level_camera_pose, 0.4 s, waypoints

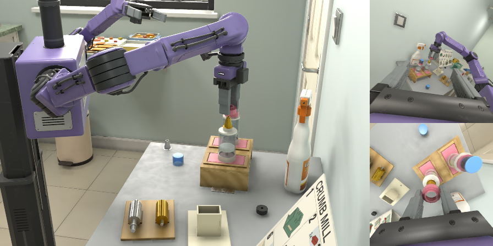R 120 430 1082, 0 100 0, 56 0 83, 40. L -119 259 1517, 58 7 -81, -79 -21 -58, 94. Base. Camera 662, 0 40 91, 100 0 0
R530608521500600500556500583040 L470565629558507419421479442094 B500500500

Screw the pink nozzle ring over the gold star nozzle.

R530613521500600499538501593035 B501500500
